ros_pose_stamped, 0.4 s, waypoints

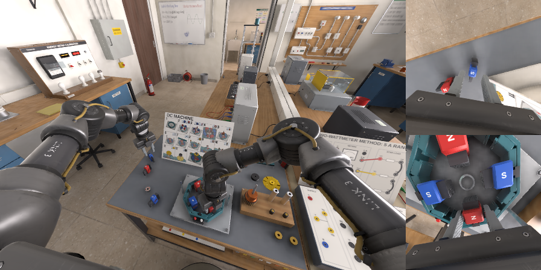R 392 28 56, 1 0 -100, 65 -76 0, 46. L 626 446 80, 0 0 -100, 82 -57 0, 38. Base. Camera 134 17 693, 75 15 -65, 19 -98 0
right_pose: {position: {x: 0.3915, y: 0.0280, z: 0.0558}, orientation: {x: -0.938, y: -0.346, z: -0.004, w: 0.000}}
right_gripper: {position: 0.0457}
left_pose: {position: {x: 0.6258, y: 0.4464, z: 0.0804}, orientation: {x: 0.885, y: 0.465, z: 0.002, w: 0.001}}
left_gripper: {position: 0.0377}
base: {forward: 0.0000, left: 0.0000, turn_left: 0.000}

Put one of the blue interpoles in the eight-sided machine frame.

right_pose: {position: {x: 0.3912, y: 0.0281, z: 0.0636}, orientation: {x: -0.938, y: -0.347, z: -0.005, w: 0.001}}
right_gripper: {position: 0.0454}
left_pose: {position: {x: 0.6248, y: 0.4463, z: 0.0751}, orientation: {x: 0.885, y: 0.465, z: 0.001, w: 0.001}}
base: {forward: 0.0001, left: 0.0000, turn_left: 0.000}
